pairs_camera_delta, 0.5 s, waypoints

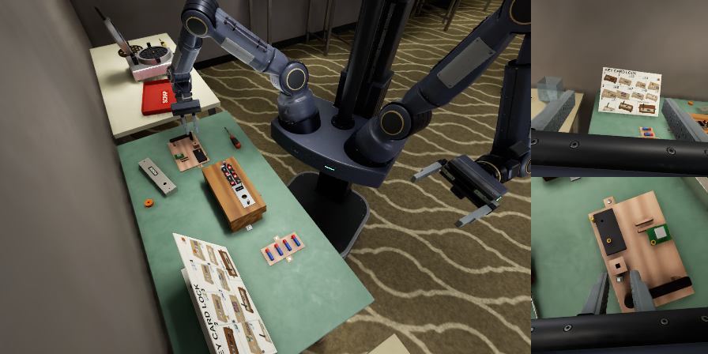R -308 -192 1104, 12 91 39, -97 19 -15, 26. L 365 45 557, -90 38 -22, -43 -72 54, 110. Base. Camera 783, -1 -65 -76

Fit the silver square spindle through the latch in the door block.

R: position x=+0 y=-2 z=-1 grip=-26 | L: position x=+0 y=+0 z=+0 rotation rx=+0.0 ry=+0.0 rz=+0.0 grip=-40 | base forward=+0 left=+0 turn_left=+0.0
